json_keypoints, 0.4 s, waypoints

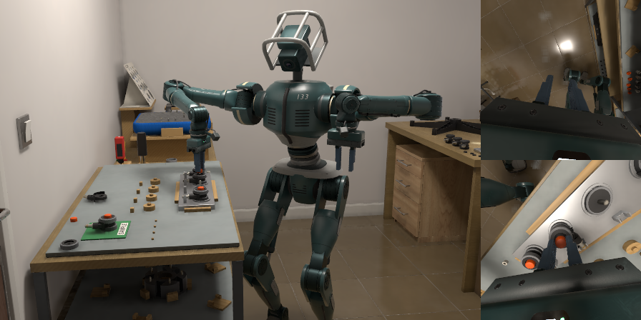R 350 -268 99, 0 -1 -100, 100 9 0, 21. L 360 310 172, -1 -1 -100, 0 -100 1, 31. Base. Camera 1883 786 585, -84 -48 -24, -49 87 -2
{"right": {"points": [350.1, -267.0, 219.0, 329.9, -269.7, 99.0, 370.3, -265.9, 98.9]}, "left": {"points": [361.7, 311.1, 292.0, 360.1, 285.0, 172.1, 360.1, 335.7, 171.8]}, "base": [0.0, 0.0, 0.000]}

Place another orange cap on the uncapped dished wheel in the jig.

{"right": {"points": [349.9, -266.9, 208.8, 340.0, -268.5, 88.8, 359.9, -266.7, 88.8]}, "left": {"points": [361.5, 311.4, 292.0, 359.9, 285.2, 172.2, 359.9, 335.9, 171.8]}, "base": [0.1, 0.1, 0.000]}
